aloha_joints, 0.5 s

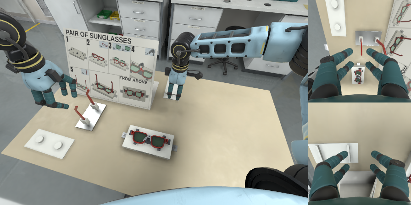R joints 108 37 -119 96 -77 71 76, 497 -169 76, 0 0 -100, -92 40 0, 52, tips 19 -34 131, 19 34 131, -19 34 131, -19 -34 131. L joints 120 59 -109 114 -73 90 29, 426 233 196, 0 -1 -100, 92 -39 0, 30, tips 19 23 131, 19 -23 131, -19 -23 131, -19 23 131. Torso joints 724. Base. Camera 126 -11 534, 57 -10 -81, -16 -99 0
[2.096, 1.036, -1.900, 1.993, -1.278, 1.576, 0.512, 0.26, 0.019, 0.023, 0.131, 0.019, -0.023, 0.131, -0.019, -0.023, 0.131, -0.019, 0.023, 0.131, 1.879, 0.651, -2.078, 1.671, -1.349, 1.240, 1.329, 0.46, 0.019, -0.034, 0.131, 0.019, 0.034, 0.131, -0.019, 0.034, 0.131, -0.019, -0.034, 0.131, 0.724, 0.000, 0.000, 0.000]

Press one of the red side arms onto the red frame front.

[2.080, 1.039, -1.909, 2.003, -1.301, 1.558, 0.516, 0.27, 0.019, 0.023, 0.131, 0.019, -0.023, 0.131, -0.019, -0.023, 0.131, -0.019, 0.023, 0.131, 1.879, 0.651, -2.079, 1.671, -1.349, 1.240, 1.329, 0.47, 0.019, -0.034, 0.131, 0.019, 0.034, 0.131, -0.019, 0.033, 0.131, -0.019, -0.033, 0.131, 0.724, 0.000, 0.000, 0.000]
